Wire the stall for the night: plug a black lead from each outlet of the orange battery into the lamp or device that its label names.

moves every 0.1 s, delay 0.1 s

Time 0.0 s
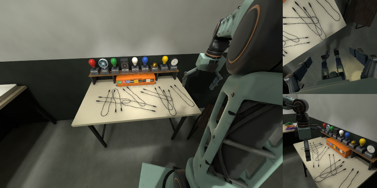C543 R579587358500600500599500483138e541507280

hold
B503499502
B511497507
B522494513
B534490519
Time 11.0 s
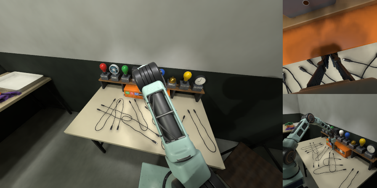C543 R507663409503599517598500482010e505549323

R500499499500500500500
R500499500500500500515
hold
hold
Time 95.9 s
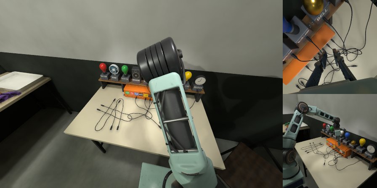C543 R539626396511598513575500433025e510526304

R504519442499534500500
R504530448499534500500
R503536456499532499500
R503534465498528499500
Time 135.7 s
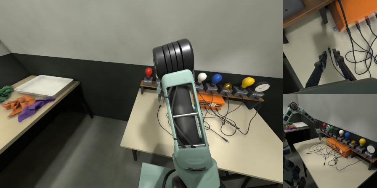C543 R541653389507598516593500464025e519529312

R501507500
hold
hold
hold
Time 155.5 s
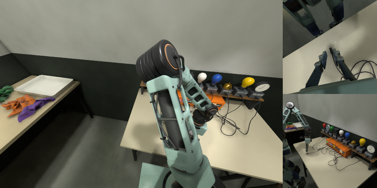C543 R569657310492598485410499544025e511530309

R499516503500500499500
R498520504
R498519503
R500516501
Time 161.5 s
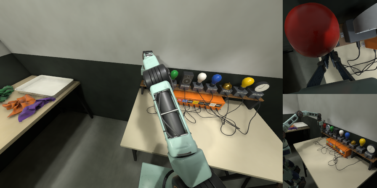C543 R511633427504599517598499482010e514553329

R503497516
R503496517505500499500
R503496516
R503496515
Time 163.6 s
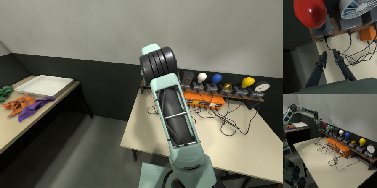C543 R509623409503598520598501482025e510531310

R496491433501500499500
R496491434501500499500
R495491437
R497492446500500499500
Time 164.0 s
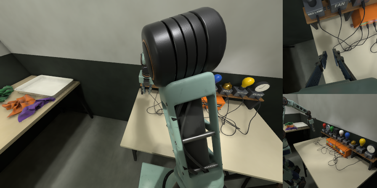C543 R508618380503597524598501483025e514513284

R498494456
R498496470500500500500
R498497482
R500499492
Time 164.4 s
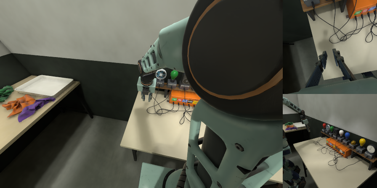C543 R507615360503597526599501483025e524505268

hold
hold
hold
hold
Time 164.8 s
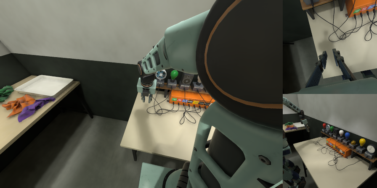C544 R507615358503597525599501483025e525505266

hold
hold
hold
hold
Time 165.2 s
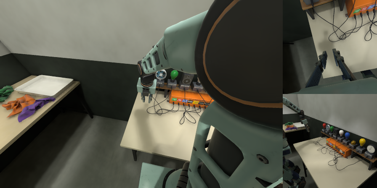C543 R507615358504597525599501483025e525505267

hold
hold
hold
hold
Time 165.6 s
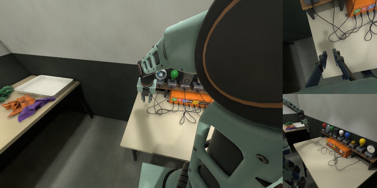C543 R507615358504597525599501483025e525505267

done
